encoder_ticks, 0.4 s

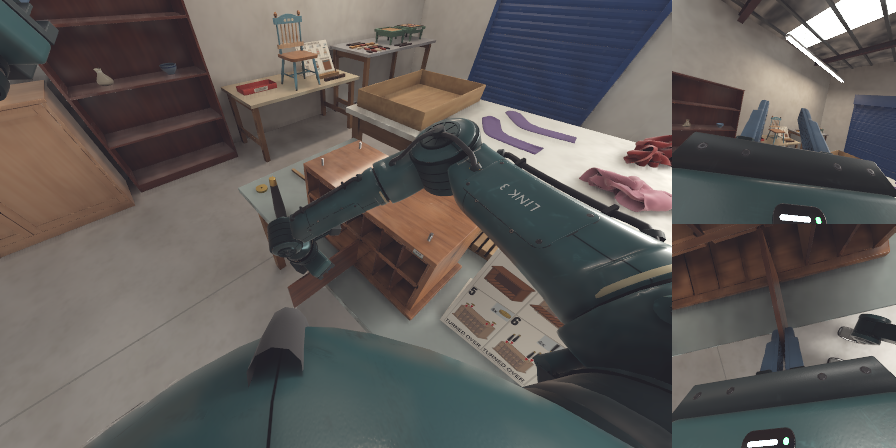R joints 88 2 -122 87 76 -79 152, 439 -47 127, 21 -37 -91, -87 -49 0, 5. L joints 71 68 -53 129 -12 -50 86, 521 260 667, 89 -9 46, -10 -100 0, 42. Torso joints 383. Base. Head -11 47. Camera 107 -15 650, 67 -13 -73, -18 -98 0
3051,2067,656,3042,2912,1146,3781,5,2860,2823,1451,3512,1915,1483,3025,42,383,0,0,2048,1927,2585

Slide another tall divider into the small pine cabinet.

3037,2069,651,3028,2906,1155,3771,0,2860,2823,1451,3512,1915,1483,3025,42,383,0,0,2048,1927,2585
